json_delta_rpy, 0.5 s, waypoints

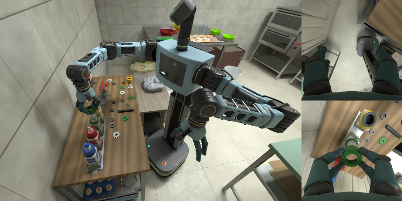R 573 -144 1083, 0 0 -100, -100 -5 0, 30, tips 19 -23 130, 19 23 131, -19 23 131, -19 -24 131. L 362 341 1140, 0 0 -100, 0 -100 0, 112, tips 19 66 131, 19 -66 131, -19 -66 131, -19 66 131. Base. Camera 685 458 1628, -51 -55 -66, -76 65 5

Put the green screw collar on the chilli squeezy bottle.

{"right": {"position": {"x": -0.4, "y": -0.5, "z": -26.8}, "rotation": {"roll": 0.0, "pitch": 0.0, "yaw": -0.2}, "grip": 0.14, "thumb": {"thumb_x": -0.4, "thumb_y": 13.7, "thumb_z": -4.2}, "index": {"index_x": 0.0, "index_y": -23.0, "index_z": -8.5}, "middle": {"middle_x": 0.0, "middle_y": -22.8, "middle_z": -8.5}, "ring": {"ring_x": 0.0, "ring_y": 22.9, "ring_z": -8.5}}, "left": {"position": {"x": 0.2, "y": 0.2, "z": -0.1}, "rotation": {"roll": 0.1, "pitch": 0.0, "yaw": 0.0}}, "base": {"forward": 0.0, "left": 0.2, "turn_left": 0.0}}
